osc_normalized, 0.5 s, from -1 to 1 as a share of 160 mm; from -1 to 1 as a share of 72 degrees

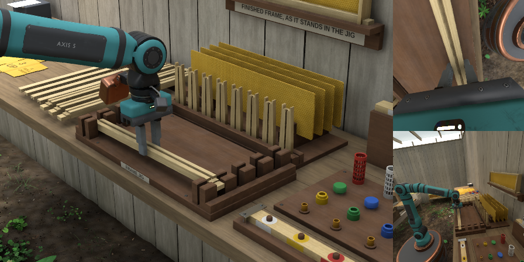R 559 -213 878, -1 -3 -100, -96 29 0, 27. Base. Camera -499 -1037 1550, 76 50 -43, 54 -84 -2

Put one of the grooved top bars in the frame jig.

[0.002, 0.003, -0.096, 0.013, -0.003, 0.000, 1.00, 0.000, 0.000, 0.000]
